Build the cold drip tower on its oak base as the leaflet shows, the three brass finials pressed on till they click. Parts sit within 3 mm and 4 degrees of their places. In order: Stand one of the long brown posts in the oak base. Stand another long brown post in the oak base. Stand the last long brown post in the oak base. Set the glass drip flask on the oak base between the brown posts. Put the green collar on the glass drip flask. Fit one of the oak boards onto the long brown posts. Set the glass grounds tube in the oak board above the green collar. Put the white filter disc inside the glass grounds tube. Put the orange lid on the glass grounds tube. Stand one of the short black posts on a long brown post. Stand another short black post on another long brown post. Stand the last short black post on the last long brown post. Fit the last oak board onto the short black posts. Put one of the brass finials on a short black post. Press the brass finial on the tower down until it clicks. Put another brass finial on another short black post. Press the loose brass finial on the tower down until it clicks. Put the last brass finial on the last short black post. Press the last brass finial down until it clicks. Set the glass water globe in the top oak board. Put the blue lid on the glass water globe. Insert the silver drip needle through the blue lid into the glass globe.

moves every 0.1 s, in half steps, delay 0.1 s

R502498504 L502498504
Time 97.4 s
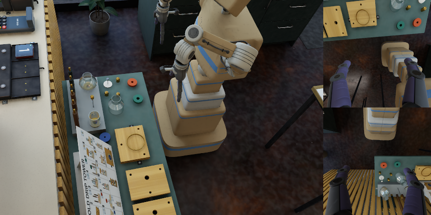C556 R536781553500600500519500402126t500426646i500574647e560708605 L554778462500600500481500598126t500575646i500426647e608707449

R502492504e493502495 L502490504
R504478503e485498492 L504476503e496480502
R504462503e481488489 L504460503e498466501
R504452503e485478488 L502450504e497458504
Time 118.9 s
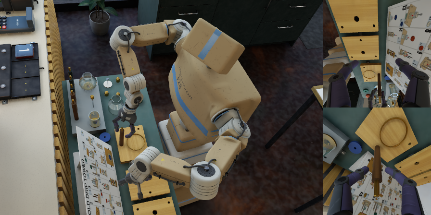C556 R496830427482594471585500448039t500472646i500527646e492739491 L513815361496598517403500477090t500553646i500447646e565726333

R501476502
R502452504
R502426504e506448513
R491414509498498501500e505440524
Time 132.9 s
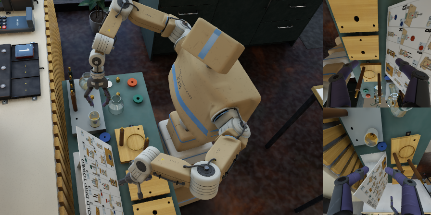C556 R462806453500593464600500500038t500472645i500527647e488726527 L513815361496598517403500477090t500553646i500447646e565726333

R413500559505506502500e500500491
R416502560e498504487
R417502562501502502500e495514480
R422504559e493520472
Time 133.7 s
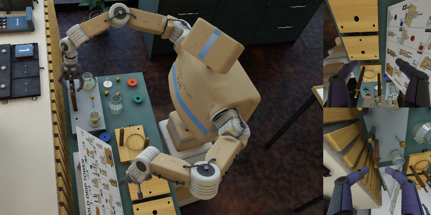C556 R432815474500594466600499498038t500472645i500527647e486735521 L513815361496599517403500477090t500553646i500447646e565726333

R503568501
R504548500
R503524501
R504508503
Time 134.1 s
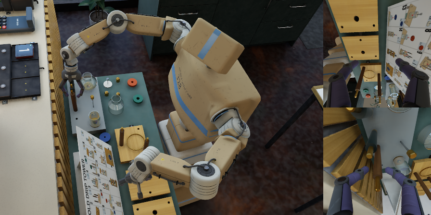C556 R432826474499594466600500497038t500472645i500527647e485742520 L513815361496599517403500477090t500553646i500447646e565726333

R505500502
hold
hold
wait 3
R506498499
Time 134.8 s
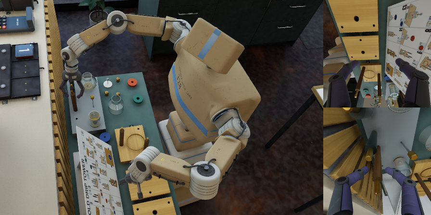C556 R432827474499594466600500497038t500472645i500527647e484742520 L513815361496599517403500477090t500553646i500447646e565726333

hold
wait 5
R504498500t500504501i500495500
R504500500
Rt500504500i500495500
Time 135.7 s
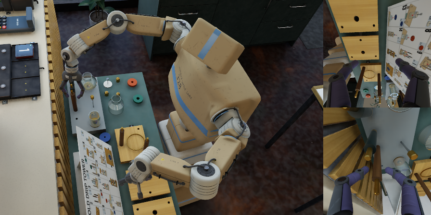C556 R432827474499594466600500497035t500474646i500525647e484743520 L513815361496599517403500477090t500553646i500447646e565726333

Rt500505500i500495500
Rt500506500i500495500
Ri500495500
Rt500505500i500495500
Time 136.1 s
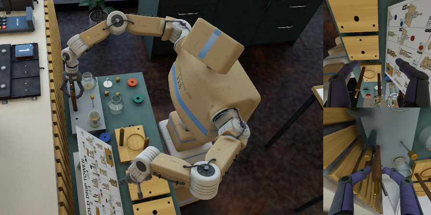C556 R432827474499594466600500497022t500480646i500519647e484743520 L513815361496599517403500477090t500553646i500447646e565726333

Rt500506500i500495500
Rt500505498i500494498
Rt500512494i500481491
R505488502t500520490i500469484
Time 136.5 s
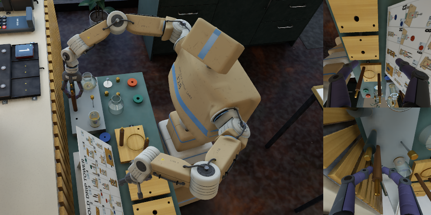C556 R432827474499594466600500497018t500483646i500517647e484743520 L513815361496599517403500477090t500553646i500447646e565726333

R504474500t500523489i500467482
R504454500i500467482
R507438501
R522432500500496500500
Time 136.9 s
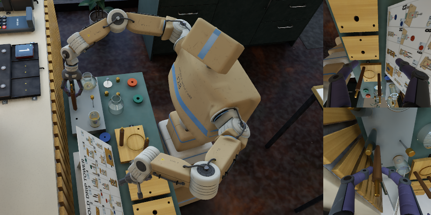C556 R433820473499594466600500497015t500484645i500516646e485737521 L513815361496599517403500477090t500553646i500447646e565726333

R539434498500494500500
R559454497502488499500
R580476494501480497500
R594500491499474498500
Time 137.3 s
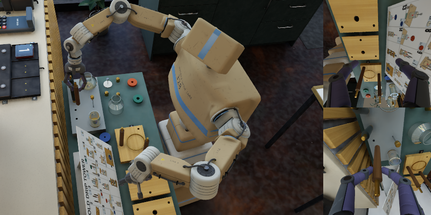C556 R442809473501594466600501504015t500484645i500516646e488729530 L513815361496598517403500477090t500553646i500447646e565726333

R600514490499472498500
R607518486499470498500
R606512480499468498500e503496510
R605504472501468497500
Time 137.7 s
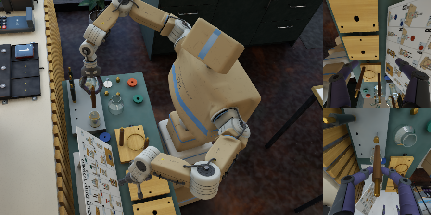C556 R464812470508594467597501525015t500484645i500516646e489729537 L513815361496598517403500477090t500553646i500447646e565726333

R603496464501468497500
R601494460499470498500
R600496459500470500500
R599506461500470500500
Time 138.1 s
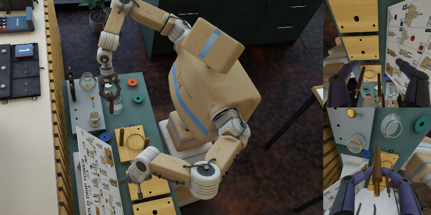C556 R486812462515594470588501547015t500484645i500516646e489727532 L513815361496598517403500477090t500553646i500447646e565726333

R599518466499470498500
R594526473499472498500
R588528476499476498500e495514446
R575530480499486498500e497516450
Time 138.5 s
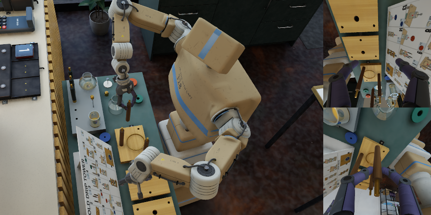C556 R507817454522594474576501565015t500484645i500516646e487729521 L513815361496599517403500477090t500553646i500447646e565726333

R556530487499494498500
R531526495
R511520499
R504510503500500500500
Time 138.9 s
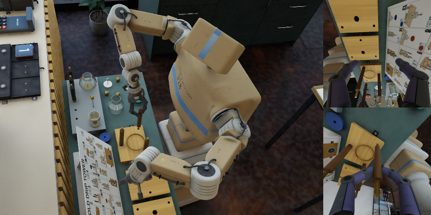C556 R517823451524594475573500569015t500484645i500516646e486733516 L513815361496598517403500477090t500553646i500447646e565726333

hold
hold
hold
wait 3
R498498501
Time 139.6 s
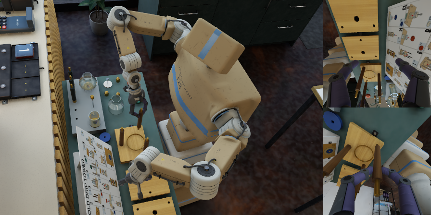C556 R517824451524594475573500569015t500484645i500516646e486733515 L513815361496598517403500477090t500553646i500447646e565726333

hold
hold
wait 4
R503502501
R503504501
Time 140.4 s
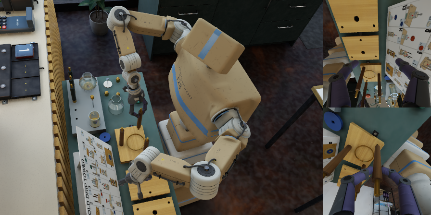C556 R517825451524594475573500569015t500484645i500516646e486734515 L513815361496598517403500477090t500553646i500447646e565726333

R501504502
R501506502
R501506502
R501508502
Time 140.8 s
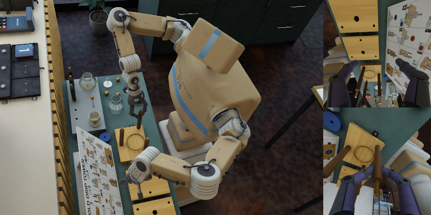C556 R517827451524594475573500569015t500484645i500516646e486735515 L513815361496598517403500477090t500553646i500447646e565726333

R503514501
R503520501
R502512504
hold
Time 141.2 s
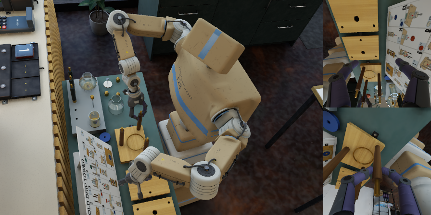C556 R517830451524594475573500569015t500484645i500516646e485738514 L513815361496598517403500477090t500553646i500447646e565726333

R501500502
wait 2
Rt500517493i500474488
Rt500506498i500491497
Rt500499500i500501500
Rt500497500i500503500
Rt500495500i500504500
Rt500483500i500517500
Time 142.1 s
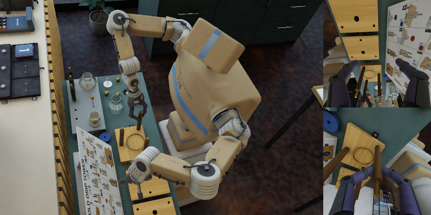C556 R517830451524594475573500569021t500481646i500519646e485738514 L513815361496598517403500477090t500553646i500447646e565726333

Rt500477500i500524500
Rt500482500i500519500
Ri500510500
hold
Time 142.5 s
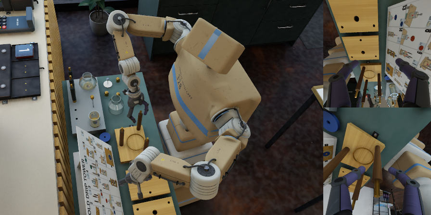C556 R517830451524594475573500569063t500460646i500539647e485738514 L513815361496598517403500477090t500553646i500447646e565726333

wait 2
R501496502
R501484502
R504468503
R504446503
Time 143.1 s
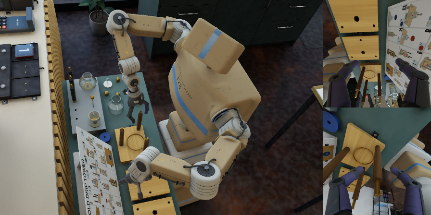C556 R517828451524594475573500569066t500459646i500541647e486736515 L513815361496598517403500477090t500553646i500447646e565726333

R500432504
R494440510
R487462522500504500500e506472530
R471490544500514500500e502492553
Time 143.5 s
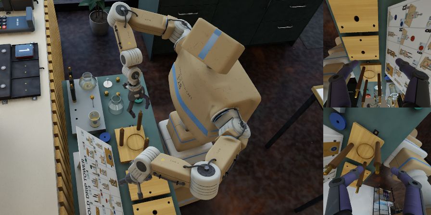C556 R516816452523594475573500568066t500459646i500541647e487727520 L513815361496598517403500477090t500553646i500447646e565726333

R455512563500524500500e501510573
R446526574500530500500
R443534578500534500500
R438542576500536500500
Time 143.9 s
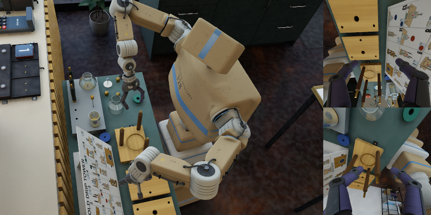C556 R505819466518594471585500553066t500459646i500541647e488732539 L513815361496598517403500477090t500553646i500447646e565726333

R435546571500538500500
R438542563500534500500
R442536554501528502500
R456524538501518502500
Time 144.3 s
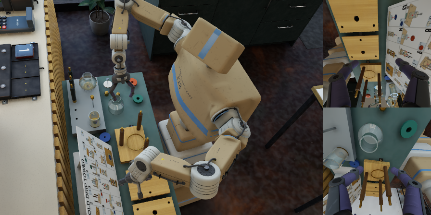C556 R491829481511594467596500529066t500459646i500541647e492740554 L513815361496598517403500477090t500553646i500447646e565726333

R473516522
R489506510501502502500
hold
hold
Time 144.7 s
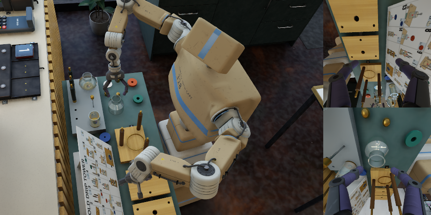C556 R486833485508594466597500524066t500459646i500541647e493741556 L513815361496599517403500477090t500553646i500447646e565726333

hold
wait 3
R504496498
hold
R502498499
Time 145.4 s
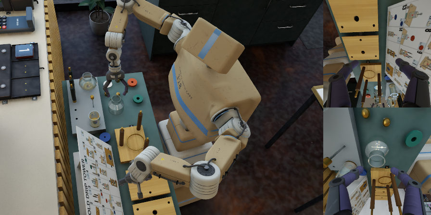C556 R486833485508594466597500523066t500459646i500541647e493741556 L513815361496599517403500477090t500553646i500447646e565726333

hold
hold
R502508499e496500491
R500520500
R498532501
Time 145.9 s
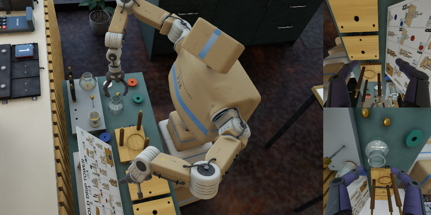C556 R486834484508594466597500524066t500459646i500541647e492742554 L513815361496599517403500477090t500553646i500447646e565726333

R500540500
R503536501
R503524501
R503510501
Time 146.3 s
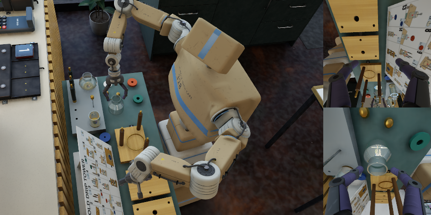C556 R485842484508594467597500524066t500459646i500541647e491747553 L513815361496599517403500477090t500553646i500447646e565726333

hold
hold
R500498500
hold
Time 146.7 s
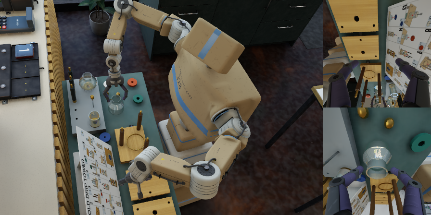C556 R485843484508594466597500524066t500459646i500541647e491747553 L513815361496599517403500477090t500553646i500447646e565726333

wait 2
Rt500505500i500495500
hold
Rt500505500i500495500
Rt500505500i500495500
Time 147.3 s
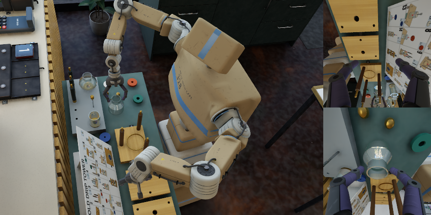C556 R485843484508594466597500524058t500463646i500537647e491747553 L513815361496599517403500477090t500553646i500447646e565726333

Rt500505500i500495500
Rt500505500i500495500
Rt500505500i500495500
Rt500505500i500499500
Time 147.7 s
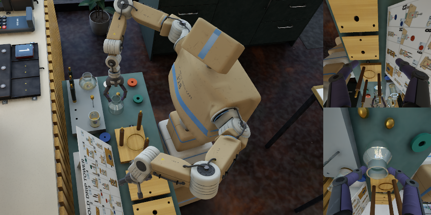C556 R485843484508594466597500524048t500468646i500532647e491747553 L513815361496599517403500477090t500553646i500447646e565726333

Rt500504499i500493498
Rt500512497i500480495
Rt500520493i500468489
Rt500522493i500467488
R503490501t500523493i500467488
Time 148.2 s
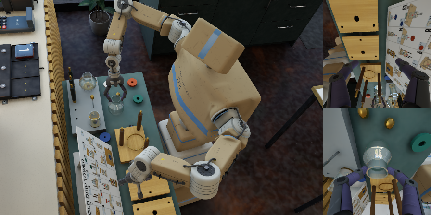C556 R485844484508594466597500524044t500470646i500530646e491747553 L513815361496599517403500477090t500553646i500447646e565726333

R503476501
R504452498
R504424496
R506402490e509444500
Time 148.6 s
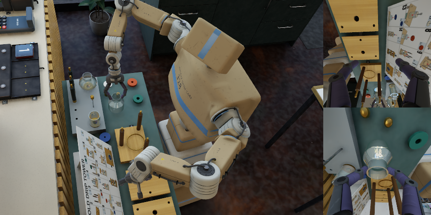C556 R485834484508594466597501523043t500471646i500531646e493742555 L513815361496599517403500477090t500553646i500447646e565726333

R508392485e510436497
R512394476e507442487
R517398467e504446478
R522408455e501446466
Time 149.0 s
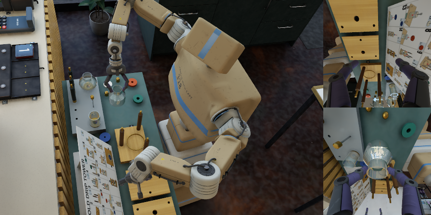C556 R488812479507594466597501523043t500471646i500531646e495729554 L513815361496599517403500477090t500553646i500447646e565726333

R529420443
R535432431
R537446423
R543450416
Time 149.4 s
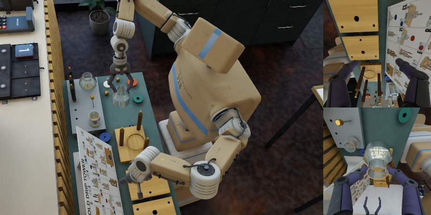C556 R494797464507594467597501523043t500471646i500531646e494719541 L513815361496599517403500477090t500553646i500447646e565726333

R549450415
R550454417e509462415
R552464420
R549484428
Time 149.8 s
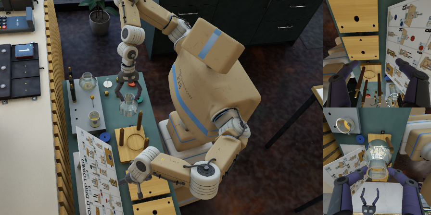C556 R505788446507594467597500523043t500471646i500531646e495711523 L513815361496599517403500477090t500553646i500447646e565726333

R540512442
R532540457
R526566467
R521586474
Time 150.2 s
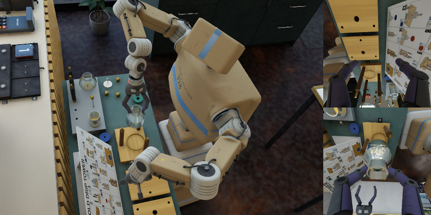C556 R512797434508594467597500523043t500471646i500531646e494715509 L513815361496598517403500477090t500553646i500447646e565726333

R514598484500500500500e482560455
R509600491e485566461
R507602496e483574471
R504592500e486568480
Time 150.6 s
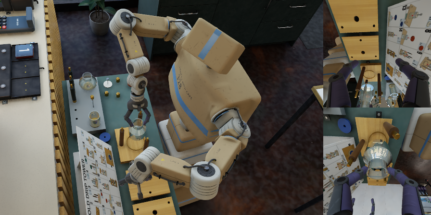C556 R514819431508594468597500524043t500471646i500531646e491729499 L513815361496598517403500477090t500553646i500447646e565726333

R502578504e492556484
R500558504
R502538504
R502518504
